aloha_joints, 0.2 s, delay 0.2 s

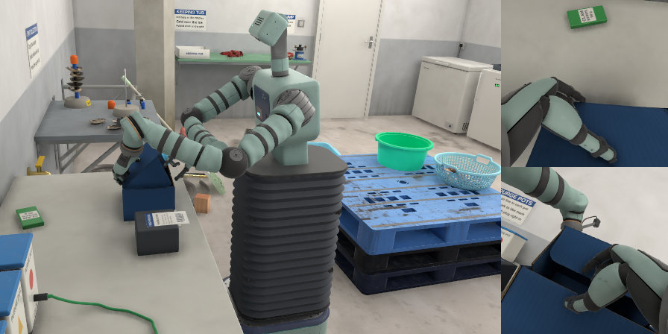R joints 72 8 -87 96 -1 -100 147, 462 187 120, 67 49 -55, 64 -1 77, 30, tips 12 10 105, 13 68 105, 6 37 62. L joints 59 42 -21 73 106 -115 111, 599 209 130, -27 -71 -65, -65 -36 67, 57, tips 14 13 103, 13 -78 106, 5 -37 62. Torso joints 233. Base. Camera 622 1556 668, -28 -89 -36, -96 28 6
[1.033, 0.730, -0.363, 1.277, 1.854, -2.002, 1.936, 0.71, 0.014, 0.013, 0.103, 0.013, -0.078, 0.106, 0.005, -0.037, 0.062, 1.257, 0.139, -1.524, 1.681, -0.015, -1.738, 2.562, 0.37, 0.012, 0.010, 0.105, 0.013, 0.068, 0.105, 0.006, 0.037, 0.062, 0.233, 0.000, 0.000, 0.000]

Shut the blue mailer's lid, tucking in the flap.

[0.895, 0.751, -0.359, 1.587, 1.541, -1.850, 1.938, 0.53, 0.012, 0.010, 0.103, 0.013, -0.075, 0.107, 0.005, -0.037, 0.063, 1.247, 0.128, -1.549, 1.678, -0.019, -1.761, 2.589, 0.39, 0.013, 0.009, 0.104, 0.012, 0.070, 0.105, 0.006, 0.036, 0.062, 0.232, 0.000, 0.000, 0.000]
